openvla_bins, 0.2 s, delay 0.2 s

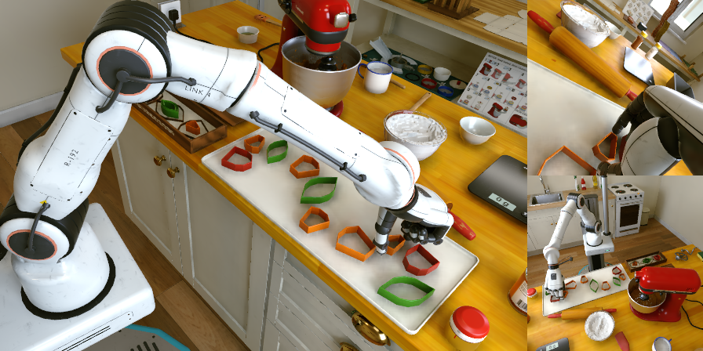R 281 136 932, -6 75 66, 86 -30 42, 34, tips 21 28 176, 21 105 178, 9 62 105, -14 57 94, -31 56 85. Base. Camera 1649, 6 -74 -67

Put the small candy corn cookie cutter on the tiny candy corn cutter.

128 128 128 128 128 128 52 128 131 128 128 124 128 128 128 128 128 128 128 128 128 128 128 128 128
